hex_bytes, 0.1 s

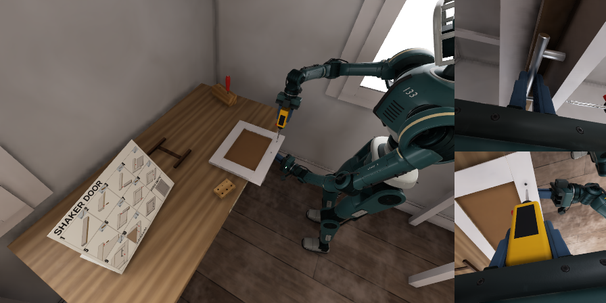R 299 711 849, -11 97 -19, 87 0 -49, 42. L 289 949 809, -70 -3 71, 3 -100 -2, 11. Base. Camera 1719, 2 75 66, 100 -2 0

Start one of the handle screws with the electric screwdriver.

800800800800800800B5C800800800800800800FEF800800800
